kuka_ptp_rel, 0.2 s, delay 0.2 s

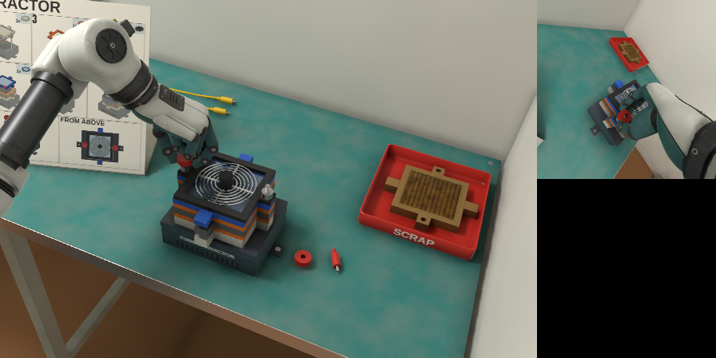R joints 12 11 98 -21 -92 59, 453 -382 143, 0 1 -100, 44 -90 -1, 19, tips 16 30 124, 24 62 125, 6 64 125, -10 41 57, -21 41 52. Torso joints 451. Base. Camera -126 -735 733, 68 25 -69, 39 -92 6

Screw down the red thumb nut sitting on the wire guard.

PTP_REL {A1 -5.17, A2 5.30, A3 6.66, A4 11.76, A5 7.40, A6 -13.85}
GRIP(26.3)
SET_thumb({thumb_x 0.0, thumb_y -6.4, thumb_z -0.1})
SET_index({index_x 0.1, index_y 6.4, index_z -0.1})
SET_middle({middle_x 0.1, middle_y 5.8, middle_z 0.0})
